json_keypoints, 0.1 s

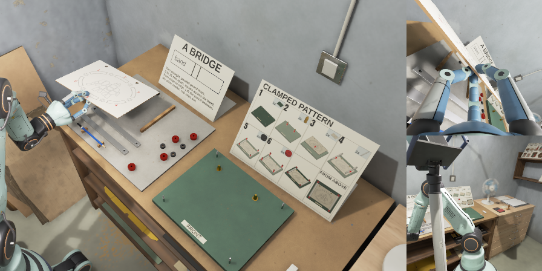R 464 314 151, 100 5 1, 4 -87 49, 0, tips 0 -6 145, 9 5 147, -5 2 145. Base. Camera 72 -680 1147, 44 45 -78, 72 -70 1
{"arm": {"points": [343.8, 308.0, 150.0, 463.3, 322.7, 145.9, 464.1, 305.3, 155.7], "thumb": [0.0, -6.5, 145.4], "index": [9.1, 4.9, 146.7], "middle": [-5.2, 1.6, 145.1]}, "base": [0.0, 0.0, 0.000]}

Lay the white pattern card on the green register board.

{"arm": {"points": [365.5, 264.9, 155.7, 485.4, 287.4, 143.7, 485.6, 244.0, 167.7], "thumb": [0.0, 17.0, 128.8], "index": [-22.0, -13.0, 119.6], "middle": [22.7, -13.2, 119.4]}, "base": [0.1, -0.2, 0.000]}
